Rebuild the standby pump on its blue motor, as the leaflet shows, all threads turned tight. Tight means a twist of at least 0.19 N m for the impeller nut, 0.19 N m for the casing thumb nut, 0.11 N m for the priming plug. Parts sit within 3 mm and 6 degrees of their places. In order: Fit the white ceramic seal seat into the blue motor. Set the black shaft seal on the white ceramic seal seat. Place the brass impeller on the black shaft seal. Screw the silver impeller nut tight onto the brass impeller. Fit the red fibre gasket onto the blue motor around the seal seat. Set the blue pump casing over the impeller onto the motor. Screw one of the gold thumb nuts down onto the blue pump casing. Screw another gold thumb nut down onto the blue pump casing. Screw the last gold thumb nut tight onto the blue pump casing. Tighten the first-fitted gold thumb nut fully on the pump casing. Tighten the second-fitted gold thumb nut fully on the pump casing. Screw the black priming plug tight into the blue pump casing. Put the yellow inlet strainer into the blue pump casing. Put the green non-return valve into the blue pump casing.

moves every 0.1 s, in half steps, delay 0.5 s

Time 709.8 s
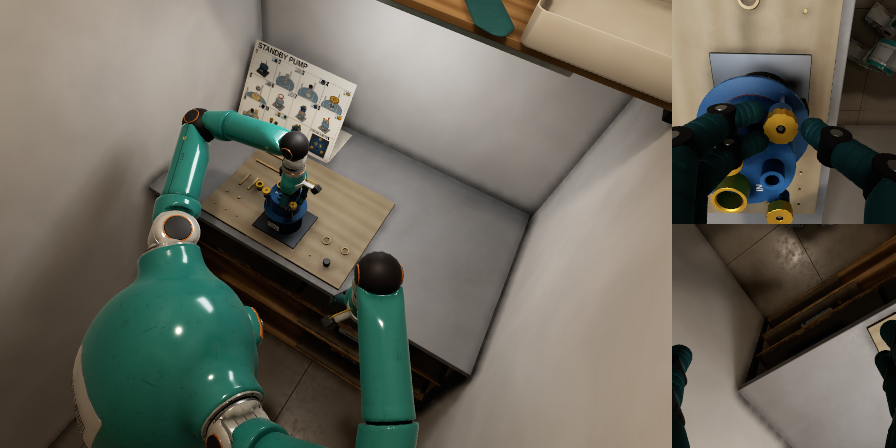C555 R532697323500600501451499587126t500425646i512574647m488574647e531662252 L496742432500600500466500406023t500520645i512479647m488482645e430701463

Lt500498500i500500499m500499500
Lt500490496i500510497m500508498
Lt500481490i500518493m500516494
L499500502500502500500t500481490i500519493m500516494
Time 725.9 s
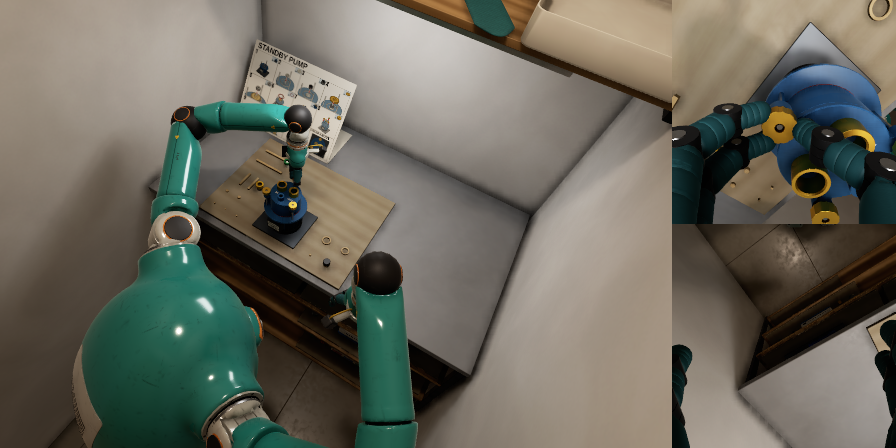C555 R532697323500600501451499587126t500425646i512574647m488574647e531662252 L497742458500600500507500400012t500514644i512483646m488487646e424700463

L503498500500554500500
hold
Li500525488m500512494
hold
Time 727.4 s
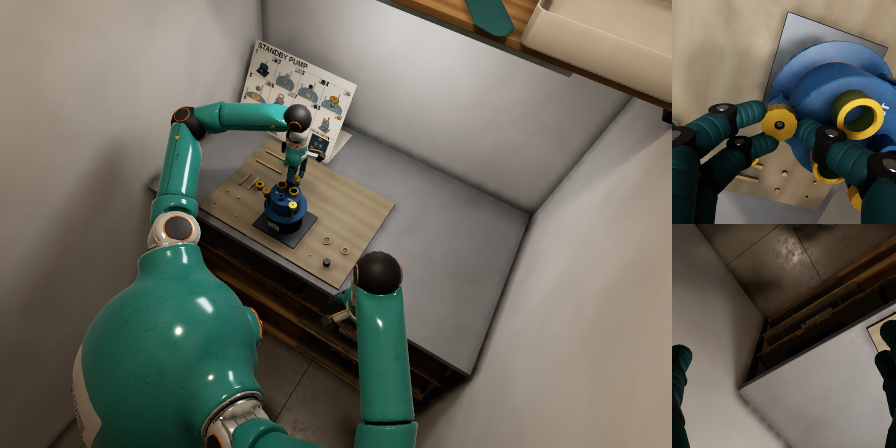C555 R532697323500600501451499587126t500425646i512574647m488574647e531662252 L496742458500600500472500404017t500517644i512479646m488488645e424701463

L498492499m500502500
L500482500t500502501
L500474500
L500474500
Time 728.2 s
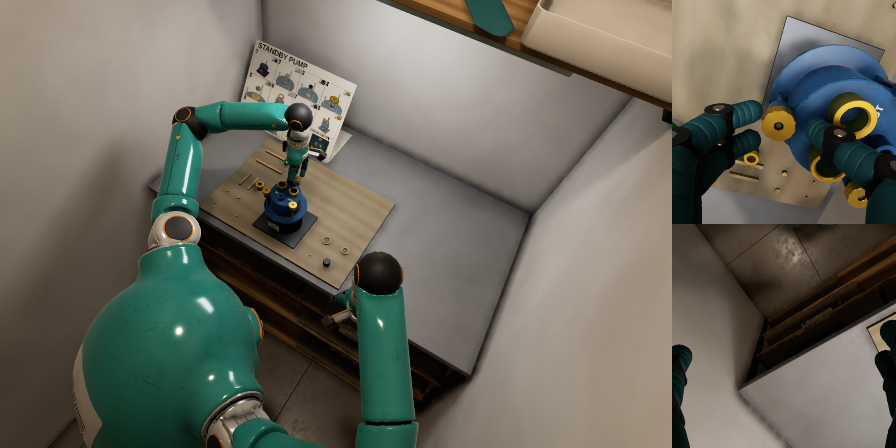C555 R532697323500600501451499587126t500425646i512574647m488574647e531662252 L497740457500600500472500404030t500524646i512477646m488477646e425700463

L474486484500468500500
L448474469500432500500
L430480459500410500500
L424498454498404499500
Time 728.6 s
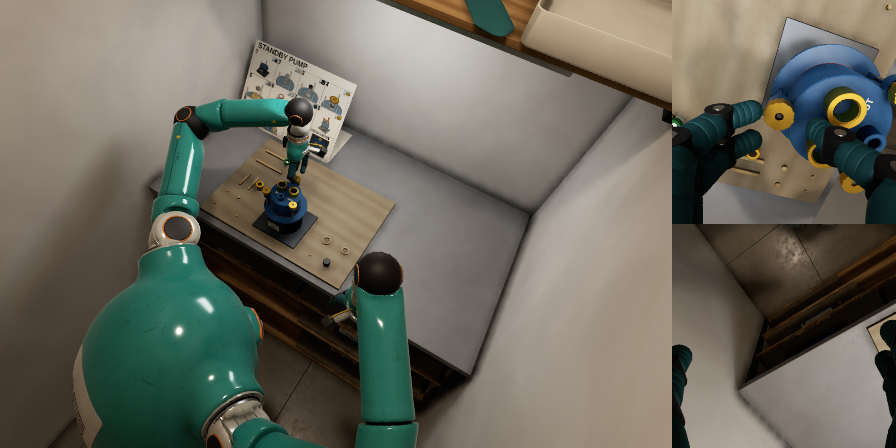C555 R532697323500600501451499587126t500425646i512574647m488574647e531662252 L497737457500600500472500404030t500524646i512477646m488477646e426700463

L430518456498408499500
L442528464499422502500
L466520478499454502500
L488506493497484500500
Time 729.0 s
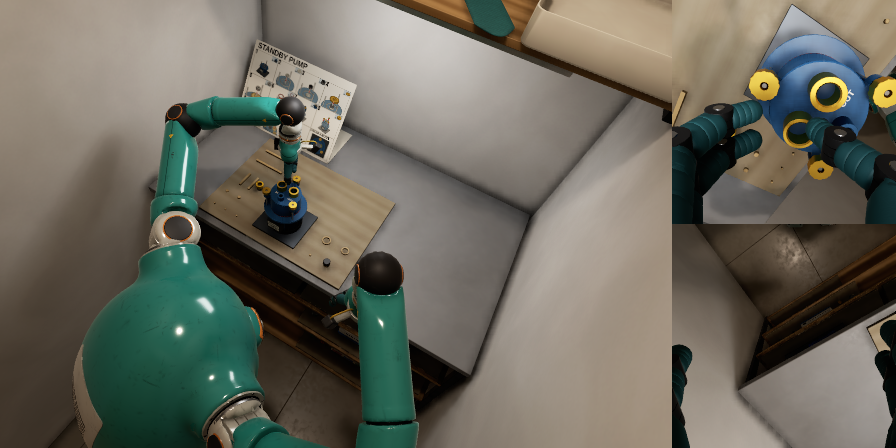C555 R532697323500600501451499587126t500425646i512574647m488574647e531662252 L488733452500600500513500401030t500524646i512477646m488477646e417696462

L500500500
hold
hold
hold
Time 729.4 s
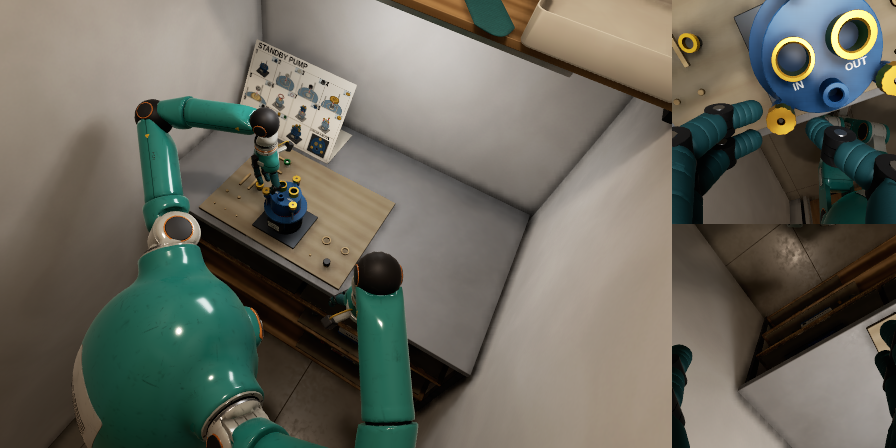C555 R532697323500600501451499587126t500425646i512574647m488574647e531662252 L476737445501600500561500421030t500524646i512477646m488477646e404693458

L503510503
L505520504
L503524503
L502522501
L500514500
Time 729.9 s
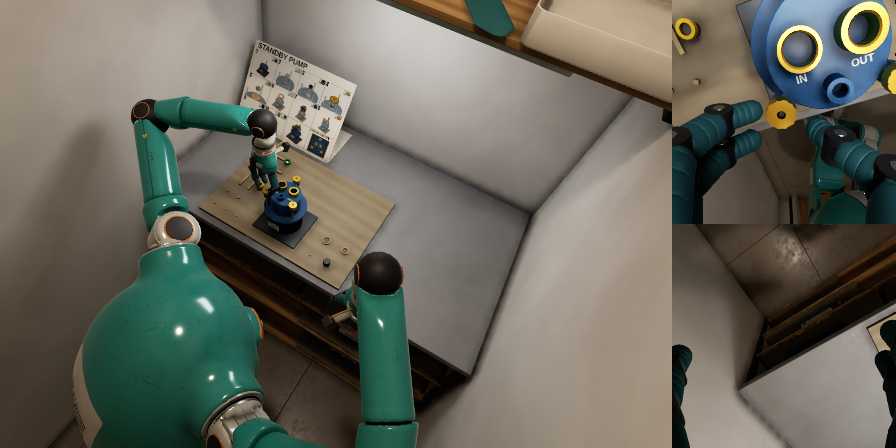C555 R532697323500600501451499587126t500425646i512574647m488574647e531662252 L476737444501600499563499422030t500524646i512477646m488477646e403692457

hold
hold
Lt500495499i500504500m500503500
Lt500494499i500505500m500504500
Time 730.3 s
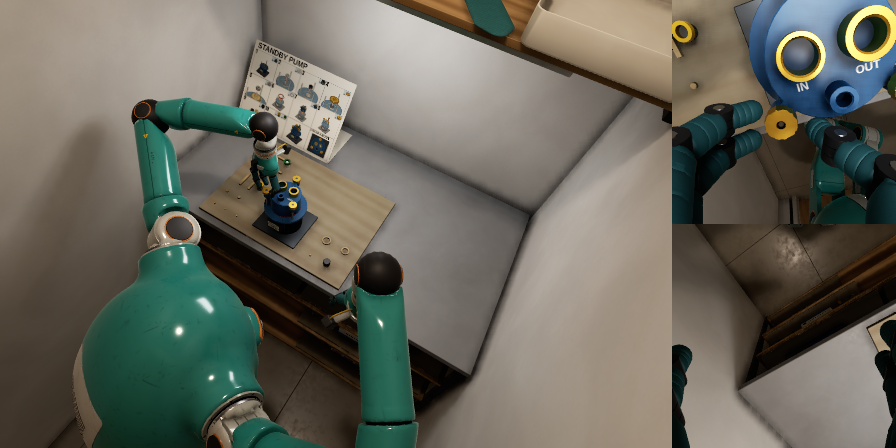C555 R532697323500600501451499587126t500425646i512574647m488574647e531662252 L477741445501600499563499422030t500524646i512477646m488477646e403692457

Lt500494500m500504500
Lt500495500i500505500m500504500
Lt500496500i500505500m500504500
Lt500499500i500505500m500504500
Li500501500m500501500
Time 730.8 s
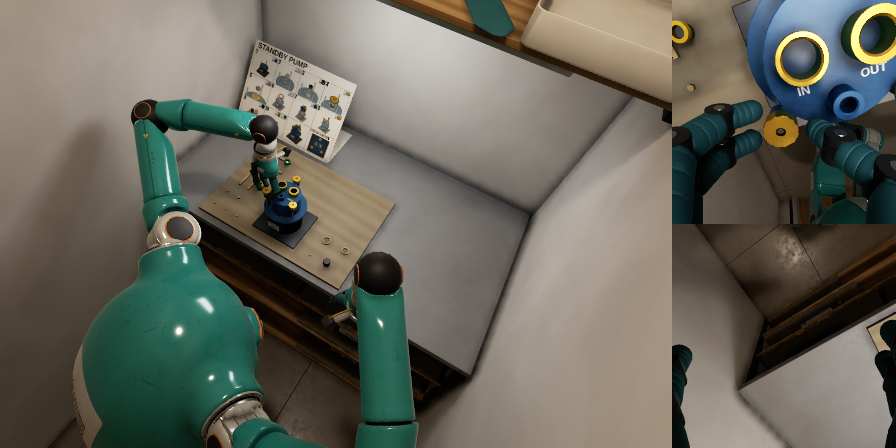C555 R532697323500600501451499587126t500425646i512574647m488574647e531662252 L477742445501600499563499422029t500523646i512478646m488477646e402692457

Lt500489495i500508497m500508497
Lt500478489i500515493m500516493
Lt500471484i500522490m500522490
L500500500
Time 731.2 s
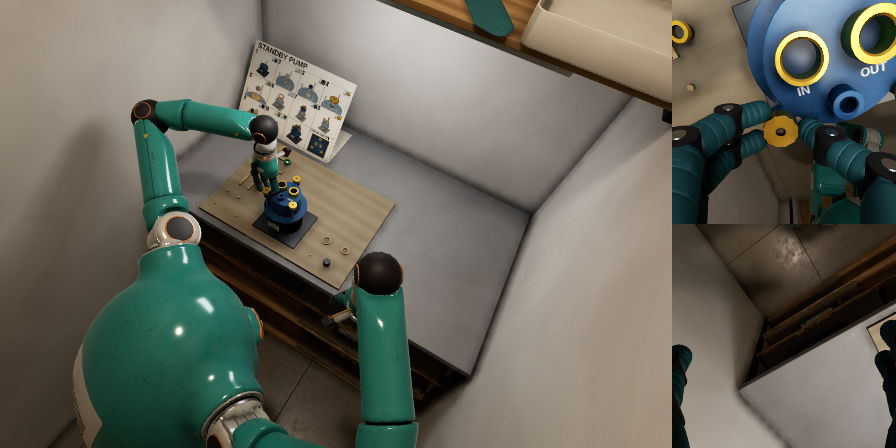C555 R532697323500600501451499587126t500425646i512574647m488574647e531662252 L476742445501600499563499422017t500518646i512484647m488482647e402692457

Lt500473486i500520491
hold
hold
L500500500500538500500
L498500499500570500500
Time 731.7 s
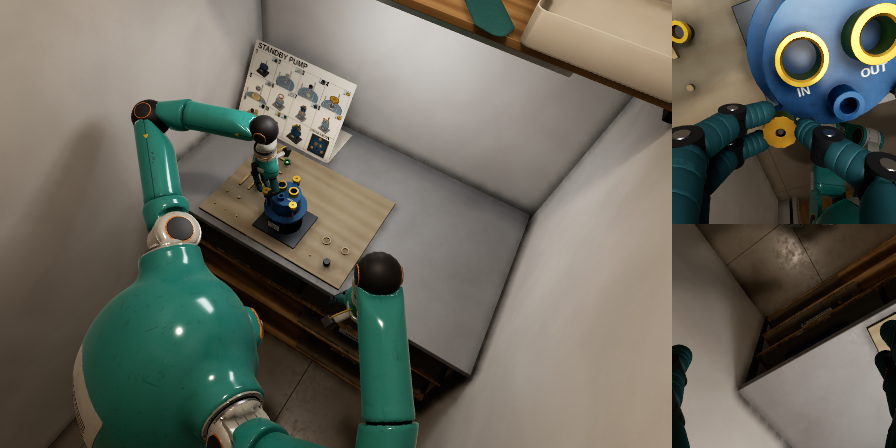C555 R532697323500600501451499587126t500425646i512574647m488574647e531662252 L477742445501600499563499422013t500515644i512486646m488483646e402692457

L499498502500554500500
L499498502
hold
hold
L499500502500538500500
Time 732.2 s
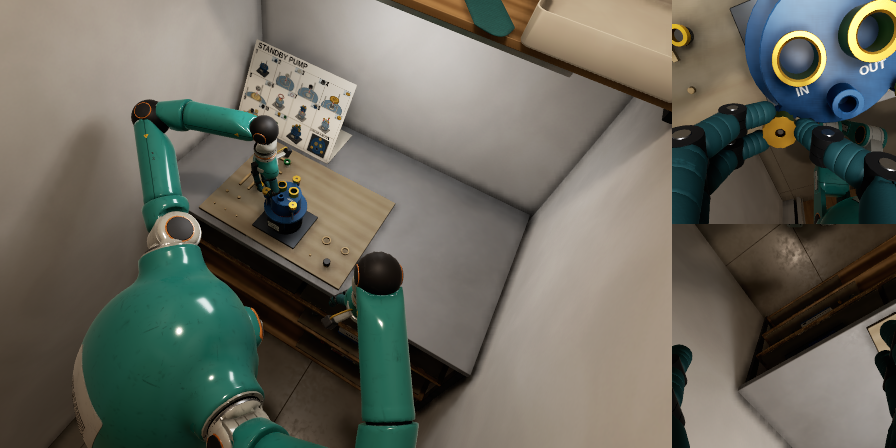C555 R532697323500600501451499587126t500425646i512574647m488574647e531662252 L477742445500600499547499412013t500515644i512486646m488483646e403692457

L499500502501570498500
L499500502500554500500
hold
Li500516493m500522491
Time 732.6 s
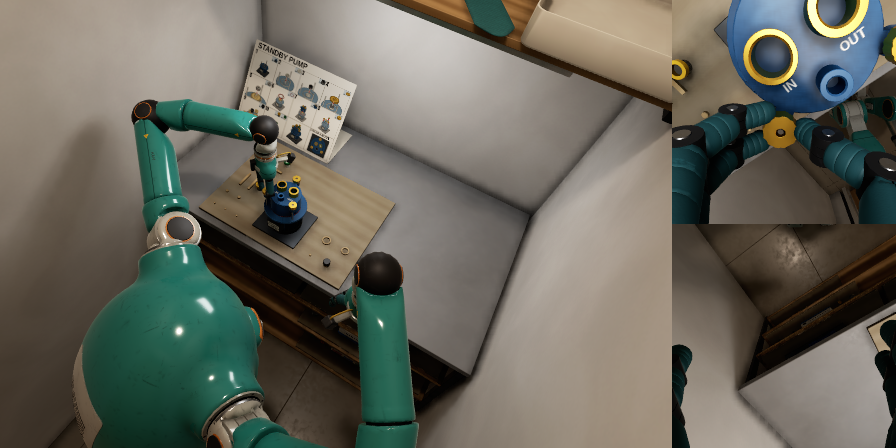C555 R532697323500600501451499587126t500425646i512574647m488574647e531662252 L476742445500600499533499406013t500515644i512486646m488483646e403692457

L496498502500500500500
Lt500479490i500510495m500517493
Lt500493497i500504498m500506498
Lt500501500i500499500m500499500
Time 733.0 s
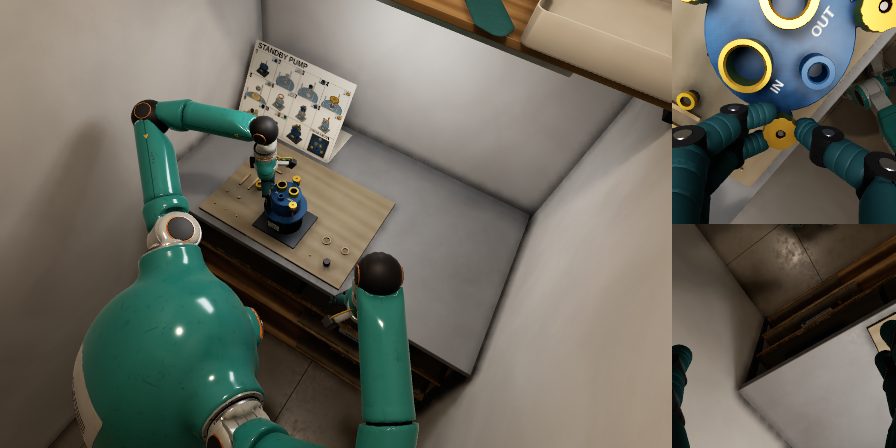C555 R532697323500600501451499587126t500425646i512574647m488574647e531662252 L477742445500600499499499400011t500515644i512490645m488483646e403693457

L496500502t500502500i500498500m500498500
Lt500503500i500497500m500497500
Lt500503500i500497500m500497500
Li500497500
Li500498500m500501500
L498500499500492500500m500501500
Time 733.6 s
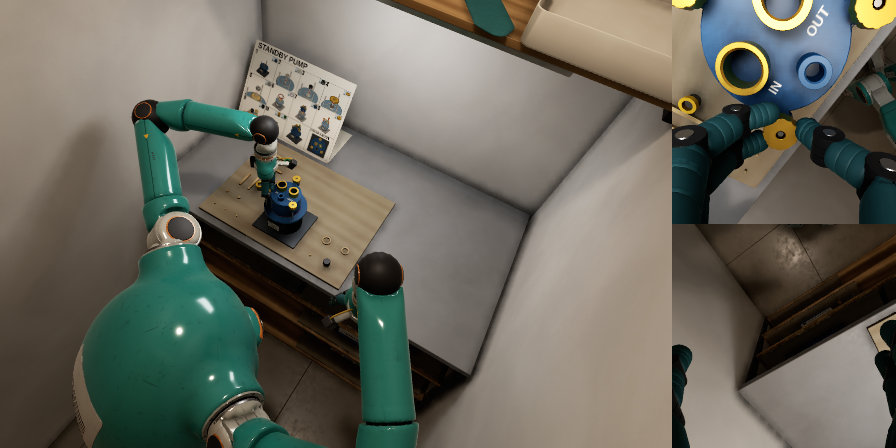C555 R532697323500600501451499587126t500425646i512574647m488574647e531662252 L477742445501600499499499400015t500517645i512488645m488482646e403693457

L500500500500458500500
L501500498500428500500t500497500i500497501m500503500
L501500498500444500500t500496500m500504500
L500500500500478500500
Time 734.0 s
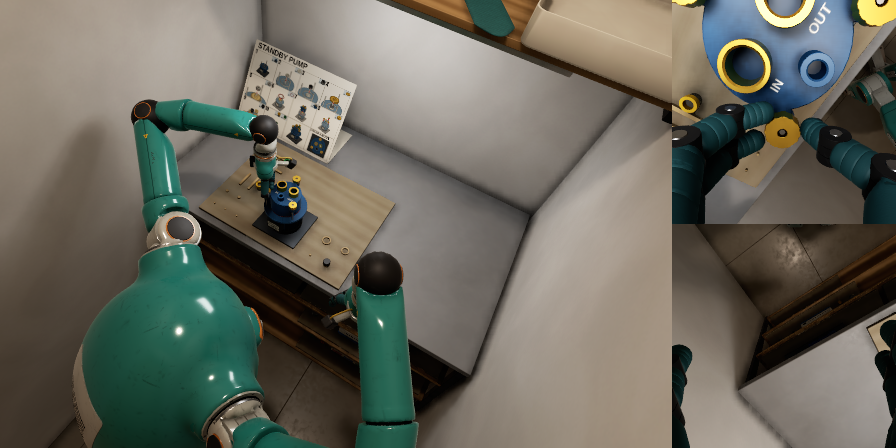C555 R532697323500600501451499587126t500425646i512574647m488574647e531662252 L476742445500600499499499400022t500520645i512484645m488479646e402692457

Lt500496500m500504500
Lt500497499i500502499m500502499
Lt500490496i500508498m500507497
Lt500487494i500510497m500510496
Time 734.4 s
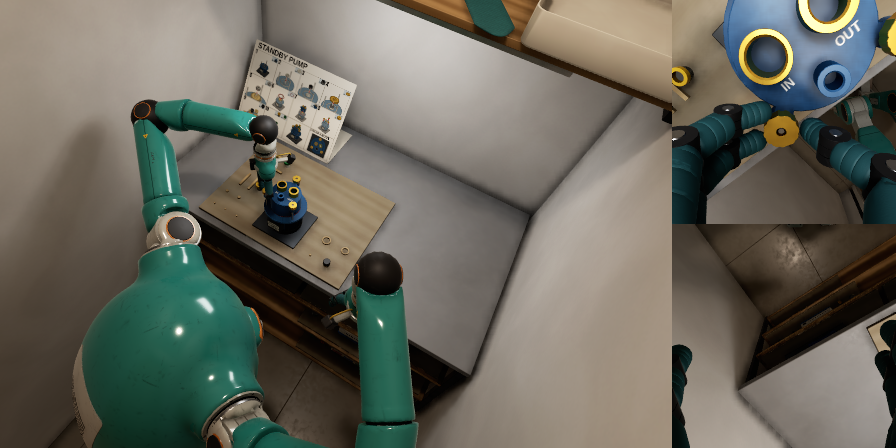C555 R532697323500600501451499587126t500425646i512574647m488574647e531662252 L476742445500600499534499406019t500518645i512482646m488482646e402692457

L500500500500506500500t500488495
L500500500500510500500t500485494i500509497m500512496
L500498500500508500500t500482492i500512496m500514495
hold
Lt500479490i500515495m500517494
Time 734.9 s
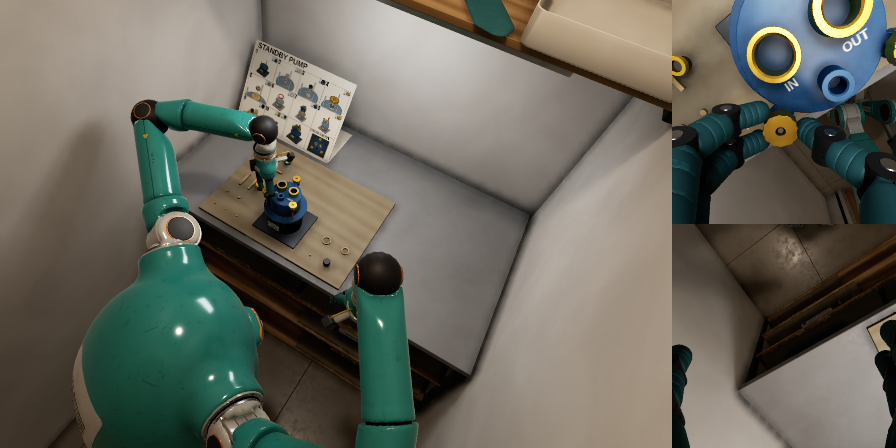C555 R532697323500600501451499587126t500425646i512574647m488574647e531662252 L476742445500600499536499407015t500516645i512484645m488483646e402692457

Lt500477488i500517493m500519492
Lt500474486i500519492m500521491
Li500518492
Lm500520491
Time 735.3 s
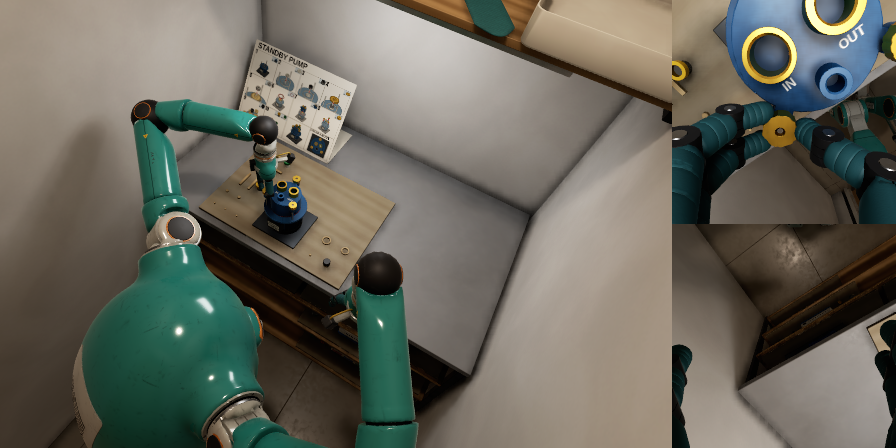C555 R532697323500600501451499587126t500425646i512574647m488574647e531662252 L476742445500600499531499405013t500515644i512485645m488484646e402692457

hold
hold
L499498502500538500500
L499498502500570500500
L499498502500554500500
L502498501500522500500
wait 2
L499498502500538500500
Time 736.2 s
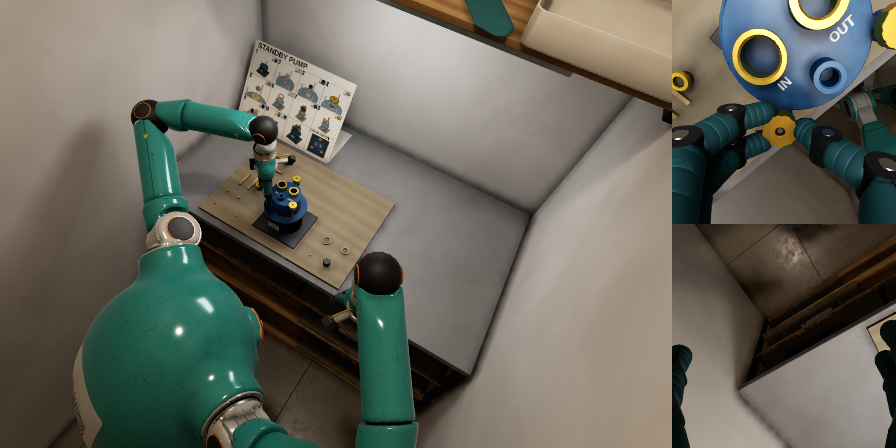C555 R532697323500600501451499587126t500425646i512574647m488574647e531662252 L476742445500600499513499401012t500515644i512486645m488485646e402692457

L499498502501570498500
L500498503501554498500
L502498501500522500500
L502498501
